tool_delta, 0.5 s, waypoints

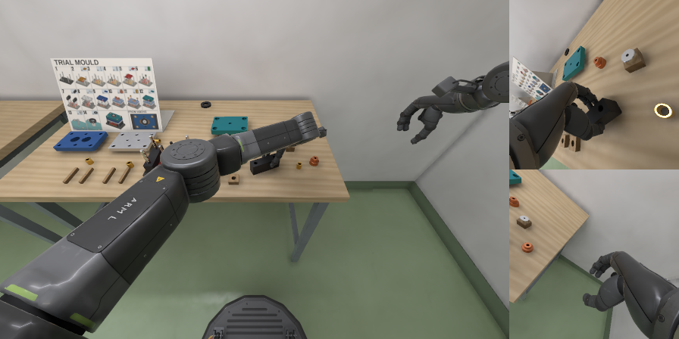R 436 323 431, 0 100 0, 0 0 100, 43, tips 15 18 124, 23 75 125, 6 75 125, -10 40 66, -21 39 60. L 53 487 492, -24 97 -11, 41 0 -91, 34, tips 15 -22 125, 24 -70 125, 6 -70 125, -10 -40 66, -21 -40 60. Base. Head 0 46. Camera 527, 0 74 67, 100 0 0

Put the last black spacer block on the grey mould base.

R500500500500500500501t500500500i500501500m500500500r500500500l500500500 L500500500500500500478t503463487i498521494m499521493r500500495l501500497 B500500500
